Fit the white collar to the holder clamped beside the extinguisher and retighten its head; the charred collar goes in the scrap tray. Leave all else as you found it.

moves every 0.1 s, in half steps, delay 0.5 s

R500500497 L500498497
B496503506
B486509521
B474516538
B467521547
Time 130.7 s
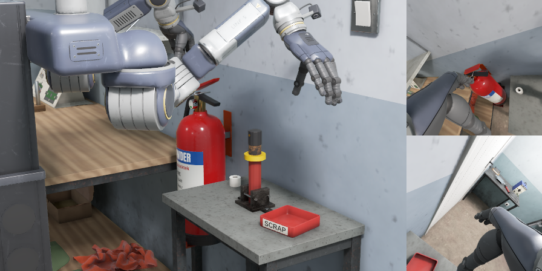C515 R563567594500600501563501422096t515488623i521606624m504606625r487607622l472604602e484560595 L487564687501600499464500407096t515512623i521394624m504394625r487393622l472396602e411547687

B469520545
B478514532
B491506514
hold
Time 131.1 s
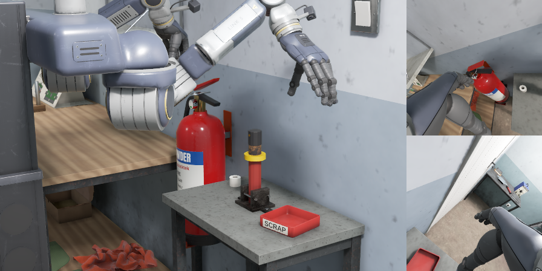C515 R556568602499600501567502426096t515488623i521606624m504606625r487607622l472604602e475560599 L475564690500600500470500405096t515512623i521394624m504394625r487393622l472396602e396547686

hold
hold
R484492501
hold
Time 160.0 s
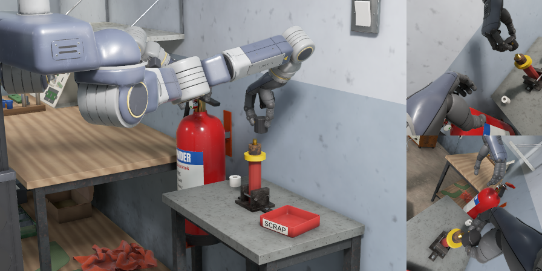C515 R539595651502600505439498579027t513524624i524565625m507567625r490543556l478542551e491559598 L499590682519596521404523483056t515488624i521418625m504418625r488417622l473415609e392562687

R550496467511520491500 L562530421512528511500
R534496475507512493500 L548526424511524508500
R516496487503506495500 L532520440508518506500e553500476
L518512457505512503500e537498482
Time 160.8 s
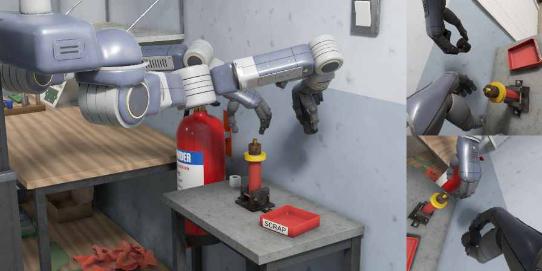C515 R567593636521595522469485594027t514524624i523565625m507567625r490543556l478542551e495563596 L532604657510595531404501527056t515488624i521418625m504418625r488417622l473415609e431559679

hold
R497498498
L497498498
L496498499
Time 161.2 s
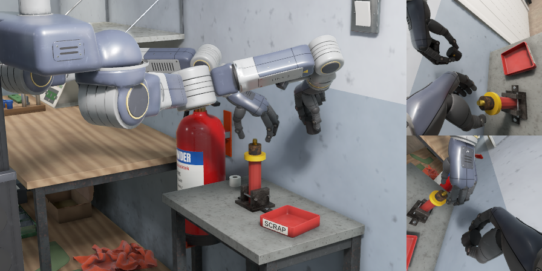C515 R567593636521595522469486594027t514524624i523565625m507567625r490543556l478542551e494563596 L534606653510594533405499531056t515488624i521418625m504418625r488417622l473415609e433558678

hold
hold
hold
L500516497t500494500i500505500m500505500r500505500l500505500
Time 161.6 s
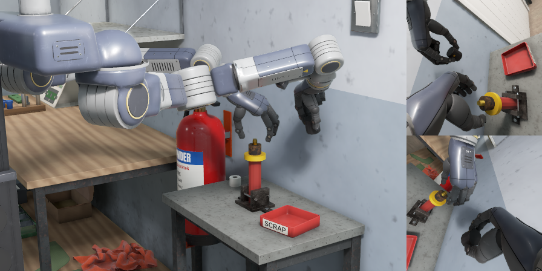C515 R567592636521595522469486594027t516524624i523566625m507567625r490543556l478542551e494563596 L534605653510594533405500531056t515488624i521418625m504418625r488417622l473415609e433558678

Rt501521494m499489495 L500532497498498499500
L498538499t500494500i500505500m500505500r500505500l500505500
L497532500t500496500i500505500m500505500r500505500l500505500
L498518499t500496500i500505500m500505500r500505500l500506500
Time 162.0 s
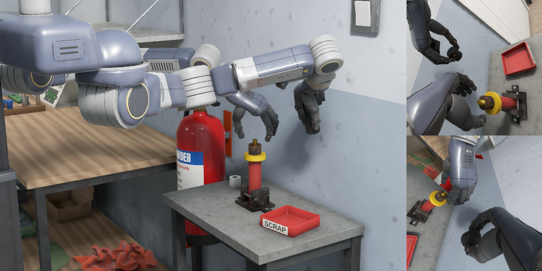C515 R567593636521595522469486594027t516524624i523566625m507567625r490543556l478542551e494563596 L533605653510594533405500531056t515488624i521418625m504418625r488417622l473415609e433558679

Li500505500m500505500r500505500l500505500
Lt500496500i500505500m500505500r500505500l500505500
Lt500496500i500504500m500505500r500505500l500505500
Lt500496500i500505500m500505500r500505500l500505500
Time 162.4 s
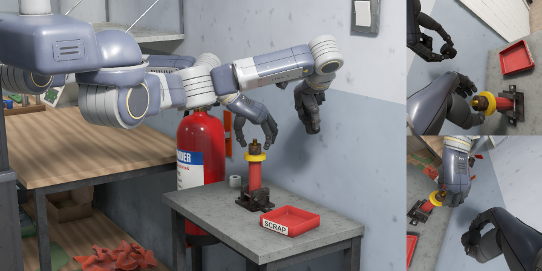C515 R567593636521595522469486594027t516524624i523565625m506566625r490543556l478542551e494563596 L533613653510594532405500530044t515482624i521423625m504424625r488423622l472421609e433563678

Lt500496500i500504500m500505500r500505500l500505500
Lt500501500i500504500m500505500r500505500l500505500
Lt500501500i500505500m500501500r500505500l500505500
Lt500493498i500502499m500501499r500504500
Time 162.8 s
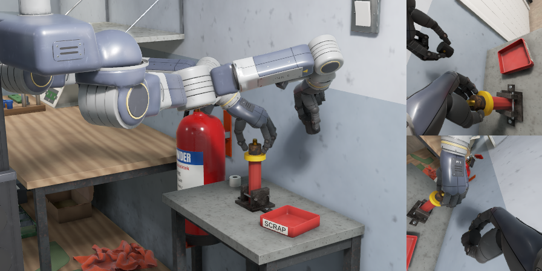C515 R567592636521595522469486594027t516524624i523565625m506566625r490543556l478542551e494563596 L533613653510594532405500530033t515478624i521430625m504430625r488429622l472428609e433563678

Rt500521494 L498496499t501485497i500504499m500501499
L498478499t501482496i500504498m500503499
L498454499t501488498e504470501
L500440497t500488497i500506498m500505498r500501500l500501500
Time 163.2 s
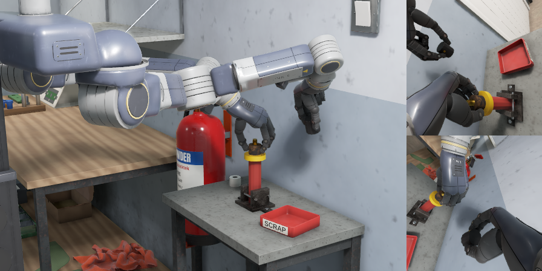C515 R567592636521595522469486594027t516524624i523565625m506566625r490543556l478542551e494563596 L533613653510594532405500530029t515478625i521434625m504434626r488435622l472434609e433563678

L499440492500502500500t501487497i499508498
L496470471500510500500t500490498i499506499
L493506447502518501500m500505499
L494542428500524500500
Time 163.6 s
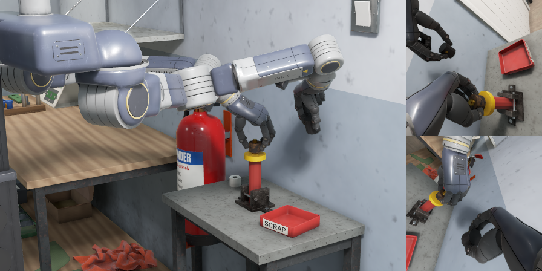C515 R567592636521595522469486594027t515524624i523565625m506567625r490543556l478542551e494563596 L533609653510594532405500530026t516474624i521433625m504433625r488438622l472436609e433560679

L502566421500528500500e520538485
L512576420500530500500e532542476
L523578426500530500500t501488497i500507498e535540471
L535578432500530500500
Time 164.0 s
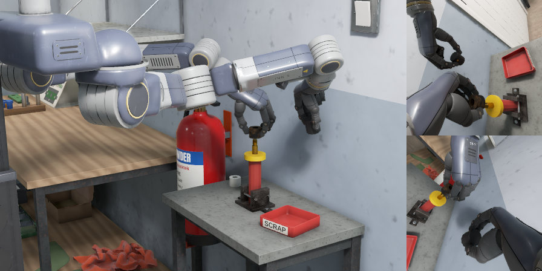C515 R567593636521595522469486594027t515524624i523565625m506567625r490543556l478542551e494563596 L533603647512594532407500536026t515475624i521433625m504433625r488439622l472437609e434558678

L545576439501530498500t501486496
L552570446500530497500t501485496i500508498m501505498
L553564456498526499500t501484496m501506498
Ri499491498 L543548469498520499500i499509498
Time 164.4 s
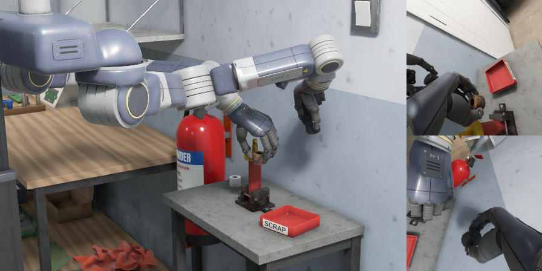C515 R567592636521595522469486594027t515524624i523565625m506567625r490543556l478542551e494563596 L536619631519594528417500556026t515475624i521433625m504433625r488439622l472437609e440566673

L529532479501514498500i499509498
L514514490
Lt501487497i500507498m500506498
L497496500498500499500t500490498i500506498m500505498
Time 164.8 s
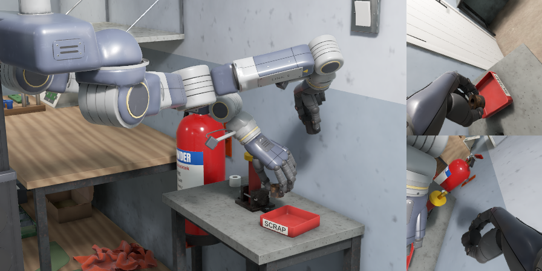C515 R567593636521595522469486594027t515524624i523565625m506567625r490543556l478542551e494563596 L547635619524594523431500572026t515474624i521433625m504433625r488439622l472437609e450575662

hold
hold
hold
L498498499
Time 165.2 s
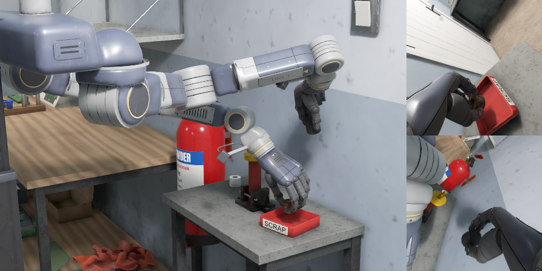C515 R567593636521595522469486594027t515524624i524566625m506567625r490543556l478542551e494563596 L552639616526594522436500577026t515474624i521433625m504433625r488439622l472437609e453578657

L498504499
L497514500
L497524500e503508492
L497528500
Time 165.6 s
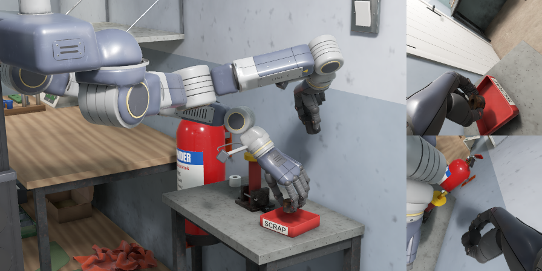C515 R567593636521595522469486594027t515524624i524566625m506567625r490543556l478542551e494563596 L552639616526594522436500577026t515475624i521434625m504434625r488439622l472437609e453578657

L497528500t502488497
L498526499
L498518499
L497508498
hold
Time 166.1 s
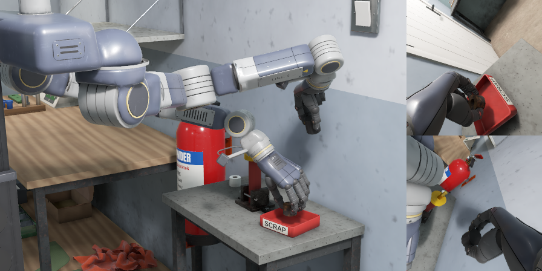C515 R567592636521595522469486594027t515524624i524566625m506567625r490543556l478542551e494563596 L552643616526594522436500577026t515475624i521434625m504434625r488439622l472437609e453580656

hold
hold
hold
L497496500
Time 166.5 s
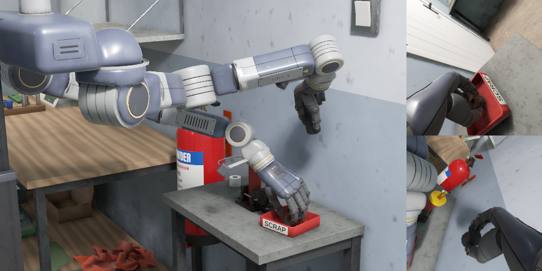C515 R567593636521595522469486594027t515524624i524566625m506567625r490543556l478542551e494563596 L552648616526594521436500577026t516474624i521434625m504434625r488439622l472437609e453583654

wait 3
L498498499502498501500t500494499i500503500m500502500
Lt500501500i500501500m500501500
Lt500502500i500499500m500499500r500498500l500498500
Lt500503500i500497500m500497500r500497500l500497500
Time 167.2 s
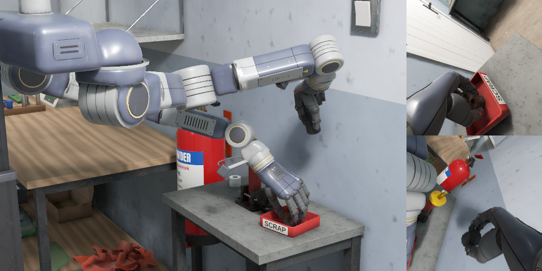C515 R567593636521595522469486594027t515524624i524566625m506567625r490543556l478542551e494563596 L552648617526594522436500577026t516474624i521434625m504434625r488439622l472437609e453583655

Lt500503500i500496500m500496500r500495500l500495500
L496494499t500507500i500492500m500491500r500489500l500488500
L496476499t500511500i500488500m500487500r500483500l499483500
L497456500r500485500l500485500
L493444503501498498500i500493500r500490500
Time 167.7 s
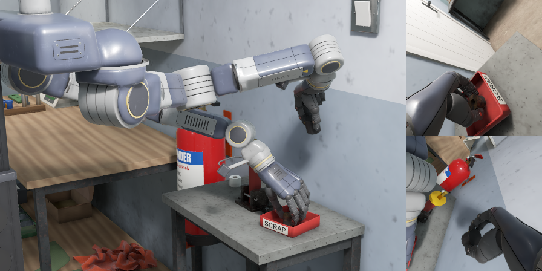C515 R567593636521595522469486594027t515524624i524566625m506567625r490543556l478542551e494563596 L552648617526594522435499576029t516477624i521433625m504433625r488438622l472436609e453582654

L486438510501496498500e493466527
L467438526500490500500l501499500e476462544
L450438543499484502500t499500500e458464556
L441438554499480502500e447468558
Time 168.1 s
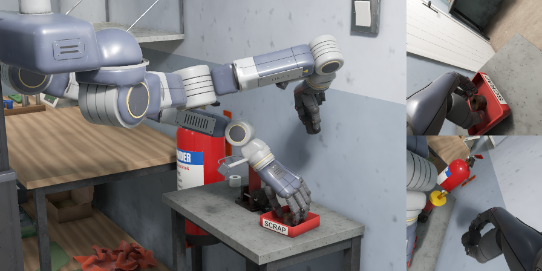C515 R567593636521595522469486594027t515524624i524566625m506567625r490543556l478542551e494563596 L552645617526594522435499576048t516485625i521422625m504422626r488424622l472421609e453580656

L438438557500480500500e445468554
L436440557500480500500e440470551
L437440556500478500500e439468545
L438438557500478500500e442468538
